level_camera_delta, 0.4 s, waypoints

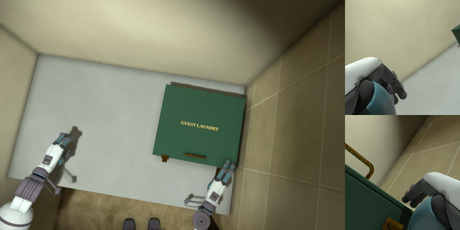R 245 1235 -85, 44 58 69, 30 -82 49, 114, tips 21 -10 153, 30 124 155, 6 124 155. L -504 1187 36, 13 91 41, -27 42 -86, 46, tips 21 -25 153, 30 -90 154, 6 -91 155. Base. Camera 1330, 0 99 15, 100 0 0

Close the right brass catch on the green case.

R500488501501500501487t501506501i500500500m500500500 L500500500500500500499t501501499i499500500m500501500 B500500500
